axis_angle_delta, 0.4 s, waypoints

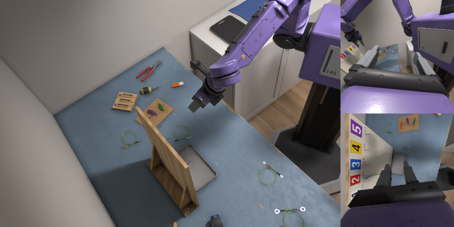R 506 -415 1201, 8 -48 -87, -98 10 -15, 35. L 342 68 1252, -43 -90 -7, -80 41 -44, 94. Camera 986 -80 2007, -41 -40 -82, -50 85 -17

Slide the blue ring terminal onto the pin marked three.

right position: 3.2 1.0 -2.9; rotation: -0.23 0.05 0.97 18.1
left position: 0.0 0.0 0.0
